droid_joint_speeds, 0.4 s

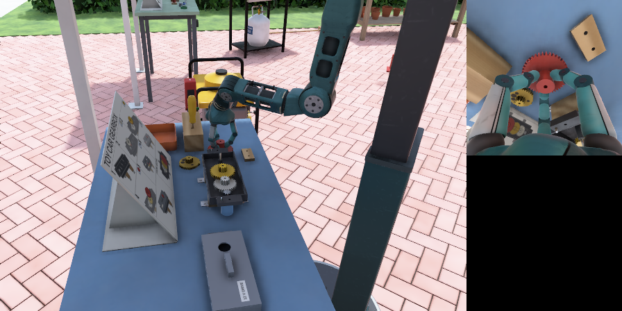R joints -6 -1 95 -26 -63 -137, 431 -4 57, 0 0 -100, -86 52 0, 23, tips 0 -18 152, 18 10 153, -18 11 152. Torso joints 832. Base. Camera -162 962 727, 41 -74 -54, -87 -50 1

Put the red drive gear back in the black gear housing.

[-0.15, -0.03, 0.68, 0.09, -0.61, -0.29, 0.94, 0.000, 0.000, 0.000, 0.000, 0.000, 0.000, 0.000, 0.000, 0.000, 0.000, 0.000, 0.000, 0.000]
